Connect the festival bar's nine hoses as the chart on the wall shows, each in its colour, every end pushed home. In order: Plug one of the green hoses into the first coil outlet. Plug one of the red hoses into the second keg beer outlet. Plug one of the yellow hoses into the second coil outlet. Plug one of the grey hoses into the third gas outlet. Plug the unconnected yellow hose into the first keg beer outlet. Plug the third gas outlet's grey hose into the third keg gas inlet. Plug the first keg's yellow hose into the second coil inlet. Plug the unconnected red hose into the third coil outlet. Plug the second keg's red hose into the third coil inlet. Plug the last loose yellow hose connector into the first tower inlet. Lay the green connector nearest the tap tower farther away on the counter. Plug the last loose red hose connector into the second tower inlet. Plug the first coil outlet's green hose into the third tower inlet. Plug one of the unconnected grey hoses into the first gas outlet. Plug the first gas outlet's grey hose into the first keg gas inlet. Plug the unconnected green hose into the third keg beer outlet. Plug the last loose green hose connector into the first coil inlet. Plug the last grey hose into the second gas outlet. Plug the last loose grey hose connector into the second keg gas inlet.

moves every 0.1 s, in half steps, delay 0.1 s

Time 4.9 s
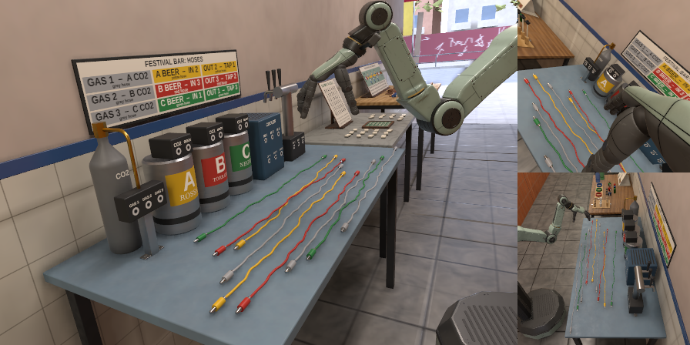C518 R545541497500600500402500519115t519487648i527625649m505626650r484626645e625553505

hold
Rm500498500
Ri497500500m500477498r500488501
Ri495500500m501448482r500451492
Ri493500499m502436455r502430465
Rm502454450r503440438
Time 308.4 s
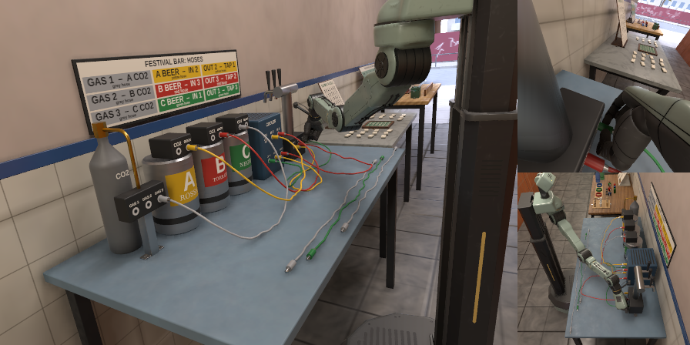C518 R550612702459591504549518586000t519544627i524571631m508555575r486552568e578563587

R475494506
R486496500502496499500
R495500496
R504502495
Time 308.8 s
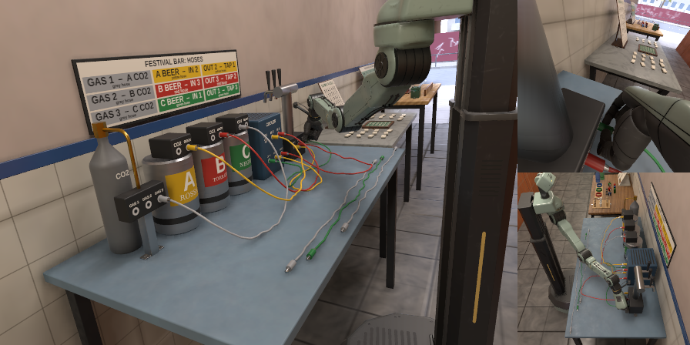C518 R550612702459591505548517586000t519544627i524571631m508555575r486552568e578564587

R507502493
hold
R504502495
R505502497t504520488i505478486
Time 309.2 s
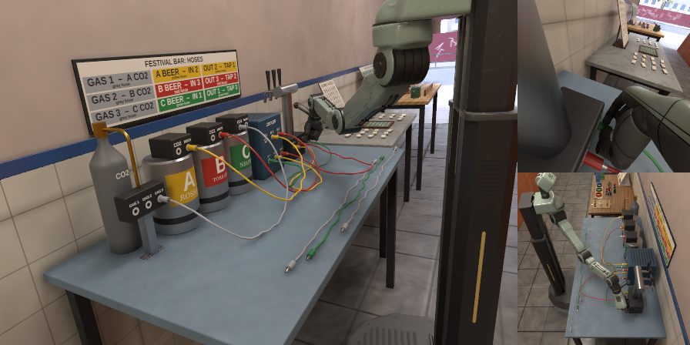C518 R550612701459591504547517587000t521544628i524571631m508555575r486552568e578565586

hold
Rt503516491i504483490
R503502498t501506497i501494497
R500502497t500499500i500500501
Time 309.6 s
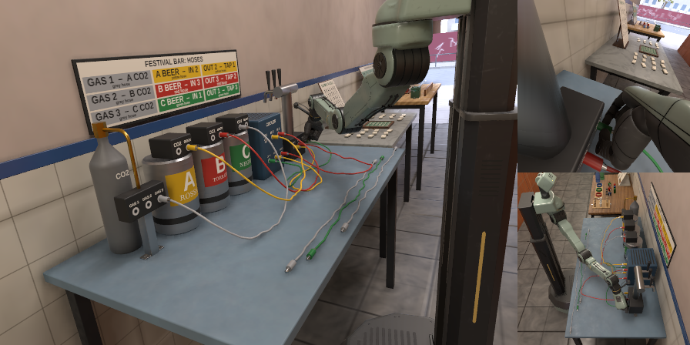C518 R550612701459591504547517587000t521544628i524571631m508555575r486552568e578565586

R500502497i500501500
Rt500499500i500501500
R500498497i500501499
R505492497t500497500i500503500
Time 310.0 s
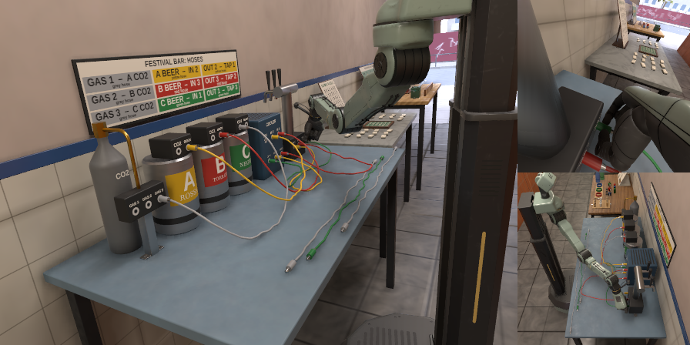C518 R551612701459591504547517586003t521542628i524573632m508555575r486552568e579565586

R511486495t500495500i499504500
R517478493t500496500i499504500m500499501r500499501
R525472490t501498500i500501499m500499506r500498506
R531468485m500499507
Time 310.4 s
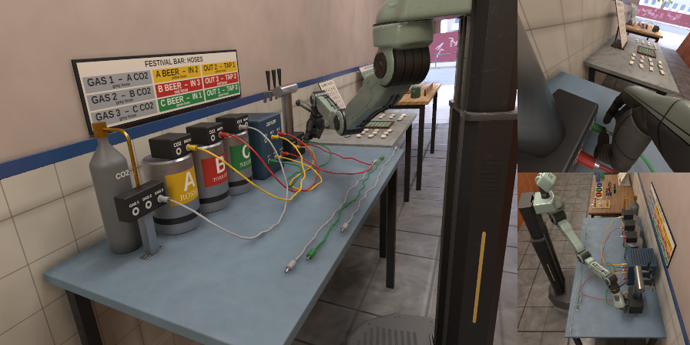C518 R554608700459591504547517586009t521538628i523577631m508554576r486551568e580567585

R542466480m500500507r500499507
R552466473t501500501m500500507r500499506
R554472469498500501500m500499506r500499505
R548478471m500499505r500499503
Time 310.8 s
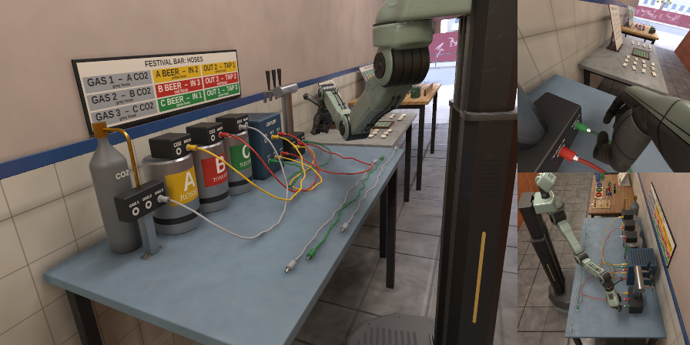C518 R563601695459591505548517586008t522537628i524576631m508553585r486549577e584571583

R537486476m500500502r500500502
R523492484m500500502
R510496493
hold
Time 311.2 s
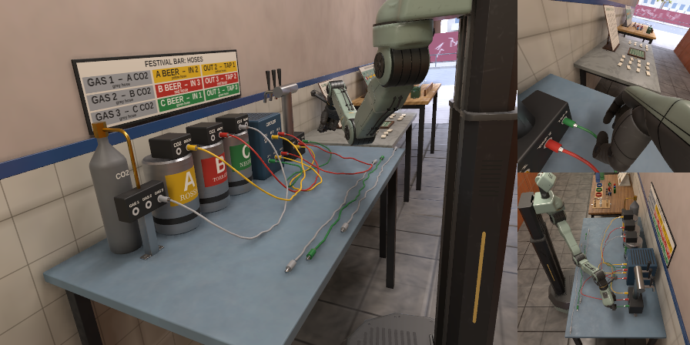C518 R570598690459591505547517586008t522537629i524576631m508553589r486548580e588576580

R500500500
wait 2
R500494500
R500486500e500486500
R500476500e500474500
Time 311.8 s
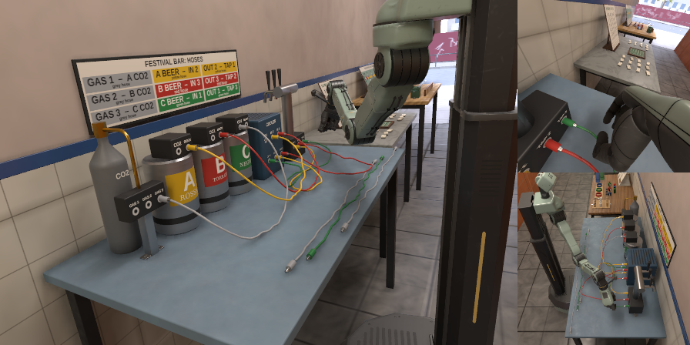C518 R570598690459591504547518586008t522537629i524576631m508552590r486549580e589575580

R500468500e500466500
R500462497e500462500
R499452498e500456500
R500446500e500452503
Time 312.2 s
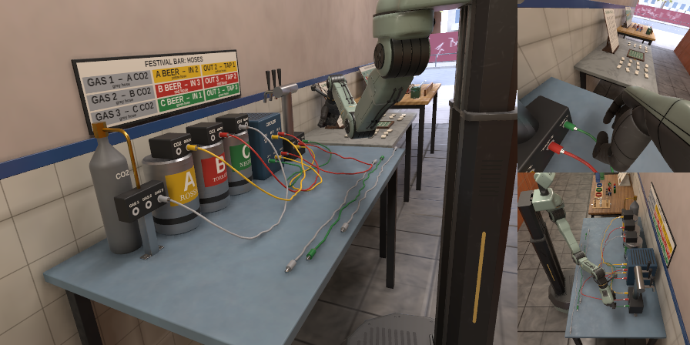C518 R571591690459591504547518586008t522537629i524576631m508552590r486549580e589568580

R500448500e500454503
R500456500e501458502
R500460500e500460500
R500462500e500460500
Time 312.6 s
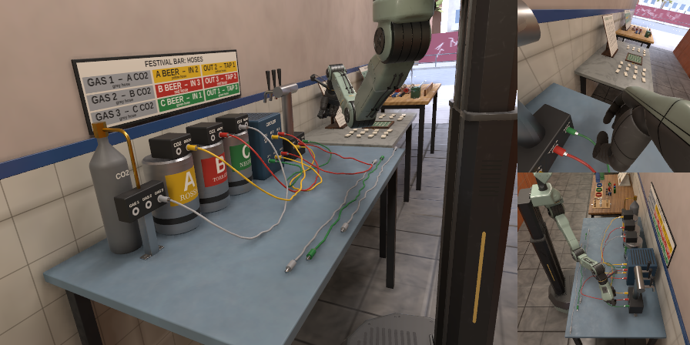C518 R571580690459591504547518586008t522537629i524576631m508552590r486549580e589558581

R500460500e500460500
R500460500e500460500
R500458500e500460500
R499460498e500462500
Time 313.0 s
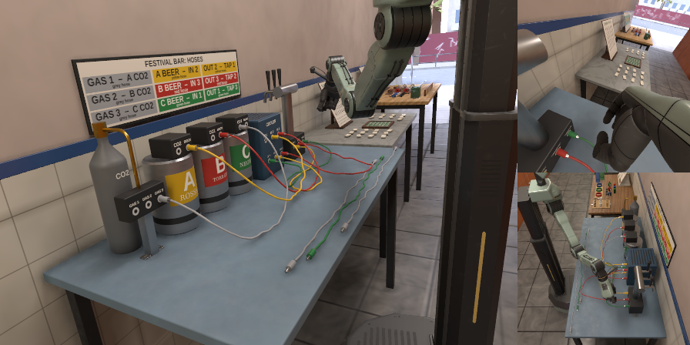C518 R571571690459591504547518586008t522537629i524576631m508552590r486549580e589549581

R499462498e500462500
R500464500e500462500
R500464500e500462500
R500460500e500460500
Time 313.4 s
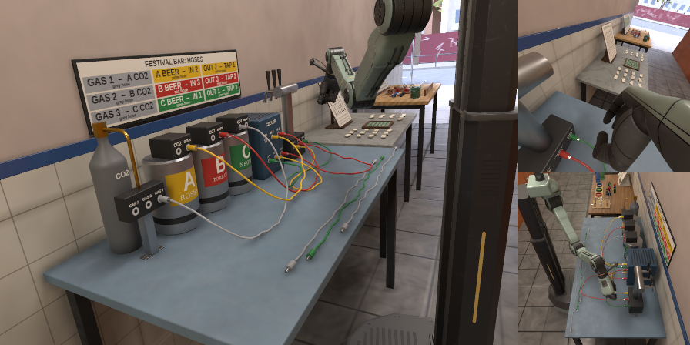C518 R570563690459591504547518586008t522537629i524576631m508552590r486549580e589541581

R500458500e500460500
R500460500e500462500
R502462499e500462500
R502462499e502462499
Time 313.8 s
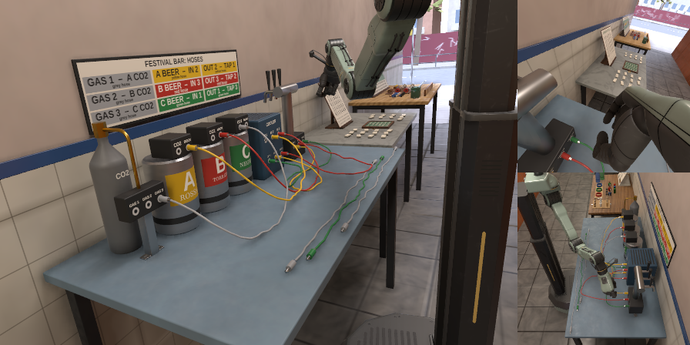C518 R570554690459591504547518586008t522537629i524576631m508552590r486549580e589532581

R500460500e500460500
R499462498e500460500
R499458498e500458500
R500458500e500458500
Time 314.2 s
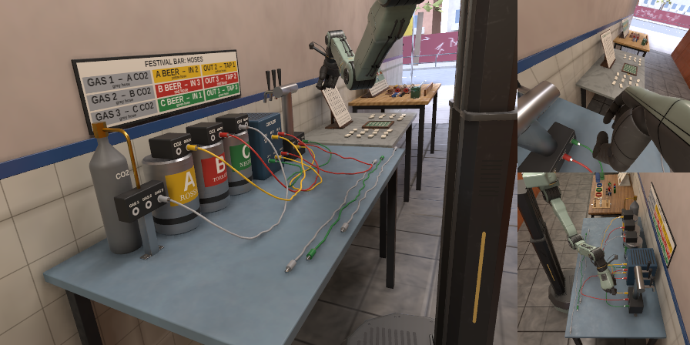C518 R571546690459591504547518586008t522537629i524576631m508552590r486549580e589524581

R500462500e500460500
R500470500e500464497
R500480500e500472497
R499488498
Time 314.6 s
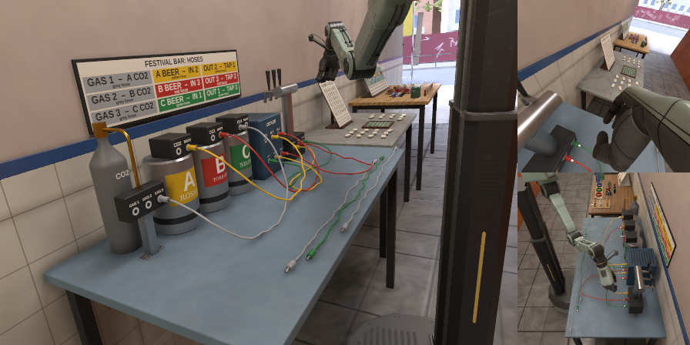C518 R571537690459591504547518586008t522537629i524576631m508552590r486549580e589515580

R499496498
hold
hold
hold
